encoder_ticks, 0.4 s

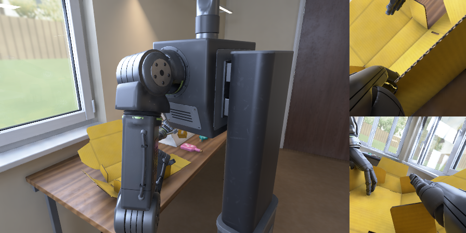R joints 65 33 -124 54 10 61 68, 457 -138 59, -29 50 -81, 28 86 43, 25, tips 46 87 62, 22 121 81, 3 129 85, -15 122 82, -33 104 71. L joints -9 17 -52 109 -29 -66 55, 320 24 13, 4 0 -100, -100 8 -4, 75, tips 14 3 104, 18 -86 105, 5 -83 105, -11 -86 102, -24 -85 87. Torso joints 811. Base. Camera -269 503 552, 63 -72 -29, -75 -66 -1
2784,2420,632,2659,2164,2742,2820,25,46,87,62,22,121,81,3,129,85,-15,122,82,-33,104,71,1946,2240,1461,3293,1722,1295,2679,75,14,3,104,18,-86,105,5,-83,105,-11,-86,102,-24,-85,87,811,0,0,2048

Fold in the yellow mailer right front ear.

2749,2463,649,2755,2159,2661,2751,25,46,87,62,22,122,80,3,129,85,-15,122,82,-33,105,71,1951,2239,1463,3281,1754,1292,2668,61,13,3,104,18,-86,105,5,-66,107,-10,-86,102,-24,-85,88,810,0,0,2048
